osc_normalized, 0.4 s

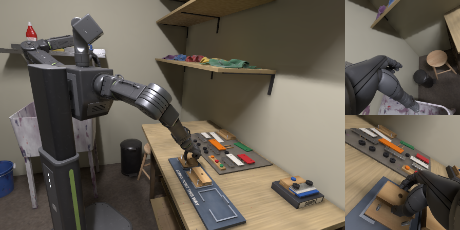R 327 -490 47, 14 23 -96, 82 -57 -1, 41, tips 13 11 104, 20 64 105, 5 64 105, -9 36 47, -18 35 43. L 378 448 445, 0 0 -100, -100 0 0, 81, tips 13 10 103, 18 -89 104, 3 -90 105, -11 -90 102, -24 -88 86. Base. Camera -432 -898 559, 77 55 -31, 60 -80 6

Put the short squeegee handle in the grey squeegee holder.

[0.004, -0.003, 0.025, 0.000, 0.000, 0.000, 0.35, 0.000, 0.000, 0.000, 0.000, 0.000, 0.000, 0.000, 0.000, 0.000, 0.000, 0.000, 0.000, 0.000, 0.000, 0.000, 0.002, -0.002, 0.000, 0.000, 0.000, 0.000, -1.00, 0.000, 0.000, 0.000, 0.000, 0.000, 0.000, 0.000, 0.000, 0.000, 0.000, 0.000, 0.000, 0.000, 0.000, 0.000, 0.000, 0.000, 0.000]
